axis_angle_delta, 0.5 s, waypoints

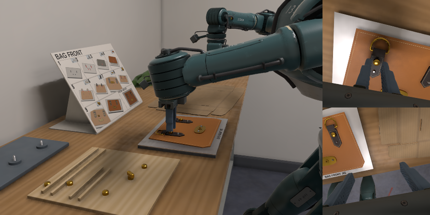R 338 -270 167, 0 0 -100, 0 -100 0, 92. L 432 -20 47, 0 1 -100, 0 -100 -1, 20. Base. Camera 188 841 371, 29 -91 -28, -95 -30 -1

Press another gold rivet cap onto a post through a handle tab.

right position: 0.0 0.0 0.0
left position: 0.5 8.1 2.4; gripper: 2.4
base: 0.0 0.0 0.0
